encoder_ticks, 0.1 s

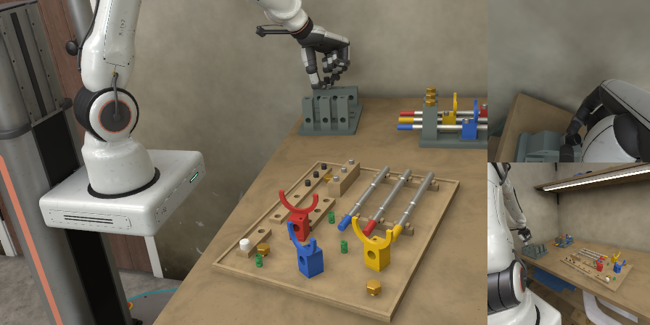R joints -53 17 107 -10 21 -17, 446 512 68, 18 -9 -98, 41 91 -1, 6, tips 25 47 154, 25 84 157, 9 64 89, -14 60 80, -31 60 73. Torso joints 429. Base. Camera 766 -903 541, -36 83 -42, 93 34 -13
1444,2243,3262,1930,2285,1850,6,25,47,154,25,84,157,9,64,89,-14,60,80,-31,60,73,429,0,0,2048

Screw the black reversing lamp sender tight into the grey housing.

1415,2244,3260,1696,2321,2142,0,27,70,143,30,60,143,9,64,89,-15,62,79,-31,60,72,429,0,0,2048
